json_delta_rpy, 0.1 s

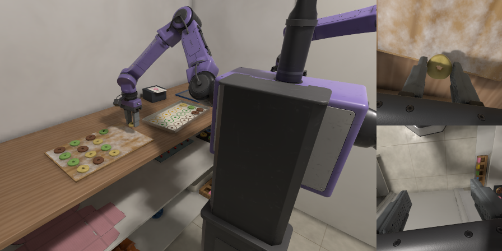R 355 56 267, 0 0 -100, 0 100 0, 94. L 71 636 65, 0 0 -100, -2 100 0, 38. Base. Camera -547 -98 534, 74 50 -46, 57 -82 2

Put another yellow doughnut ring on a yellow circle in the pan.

{"left": {"position": {"x": 23.8, "y": 1.4, "z": 0.4}, "grip": 0.39}}
